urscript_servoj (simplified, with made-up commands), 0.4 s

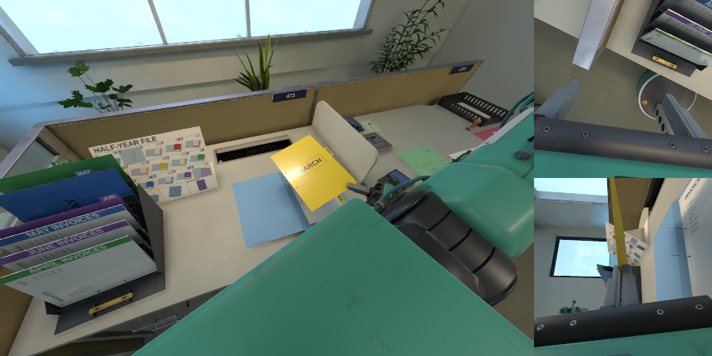R joints 10 104 -94 109 60 79 -105, 277 -526 188, 87 50 -5, 8 -23 -97, 0. L joints -12 110 19 101 110 -92 17, 481 536 434, 0 0 -100, 0 -100 0, 110. Torso joints 680. Base. Head -34 50. Camera 116 -43 717, 53 -36 -77, -56 -83 0
right: servoj([0.1787, 1.8152, -1.6446, 1.9071, 1.0420, 1.3864, -1.8374])
right: rq_move(255)
left: servoj([-0.2172, 1.9162, 0.3305, 1.7595, 1.9217, -1.6012, 0.2891])
left: rq_move(0)
set_torso([0.680])
set_base([0.000, 0.000, 0.0000])
set_head([-0.5931, 0.8721])

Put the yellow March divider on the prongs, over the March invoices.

right: servoj([0.1142, 1.7190, -1.7875, 1.8263, 1.2085, 1.5542, -1.7480])
right: rq_move(254)
left: servoj([-0.2189, 1.9174, 0.3310, 1.7588, 1.9221, -1.6003, 0.2889])
set_base([0.000, 0.000, -0.0002])
